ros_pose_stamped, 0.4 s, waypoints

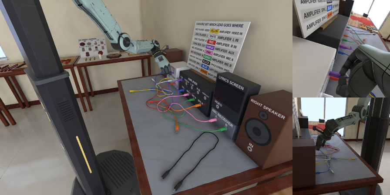R 651 -81 901, 28 -21 -94, -59 -80 0, 0, tips 19 46 128, 25 64 130, 8 54 76, -14 51 68. Base. Camera -220 -746 1310, 59 65 -49, 71 -70 -6
pose: {position: {x: 0.6512, y: -0.0813, z: 0.9014}, orientation: {x: 0.935, y: -0.308, z: 0.168, w: 0.057}}
gripper: {position: 0.0000}
thumb: {thumb_x: 0.0194, thumb_y: 0.0455, thumb_z: 0.1284}
index: {index_x: 0.0250, index_y: 0.0639, index_z: 0.1303}
middle: {middle_x: 0.0085, middle_y: 0.0538, middle_z: 0.0760}
ring: {ring_x: -0.0136, ring_y: 0.0508, ring_z: 0.0677}
base: {forward: 0.0000, left: 0.0000, turn_left: 0.000}

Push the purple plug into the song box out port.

pose: {position: {x: 0.6512, y: -0.0813, z: 0.8994}, orientation: {x: 0.936, y: -0.305, z: 0.166, w: 0.054}}
thumb: {thumb_x: 0.0249, thumb_y: 0.0639, thumb_z: 0.1172}
index: {index_x: 0.0288, index_y: 0.0462, index_z: 0.1184}
middle: {middle_x: 0.0085, middle_y: 0.0533, middle_z: 0.0762}
ring: {ring_x: -0.0135, ring_y: 0.0500, ring_z: 0.0689}
base: {forward: 0.0002, left: 0.0000, turn_left: -0.001}
